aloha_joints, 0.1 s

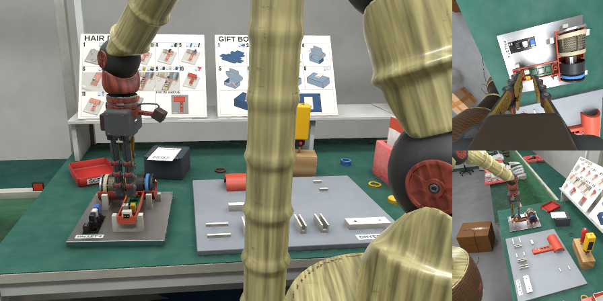R joints -53 23 28 80 0 48 -37, 411 509 117, 0 0 -100, 100 0 0, 25. Torso joints 316. Base. Camera -377 196 475, 94 11 -32, 12 -99 1
[-0.926, 0.408, 0.492, 1.389, 0.006, 0.846, -0.654, 0.19, 0.316, 0.000, 0.000, 0.000]

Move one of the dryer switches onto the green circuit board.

[-0.934, 0.419, 0.485, 1.375, 0.006, 0.856, -0.480, 0.19, 0.316, 0.000, 0.000, 0.000]
